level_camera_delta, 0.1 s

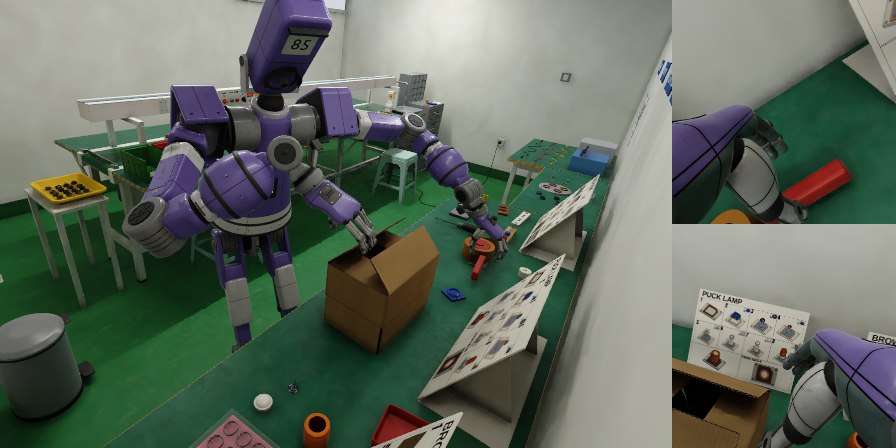R 67 394 719, 31 90 29, 76 -5 -65, 90, tips 15 -6 124, 21 99 126, 4 99 125, -13 99 122. L 551 636 1078, -1 100 0, -86 0 51, 62, tips 15 -8 124, 21 -85 125, 4 -86 125, -13 -86 121. Base. Camera 1522, 4 46 89, 100 -8 0

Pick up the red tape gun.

R500500500500500500499t500500501i500500500m500500500r500501500 L500529500500500500499t500500500i500500500m500500500 B500500500
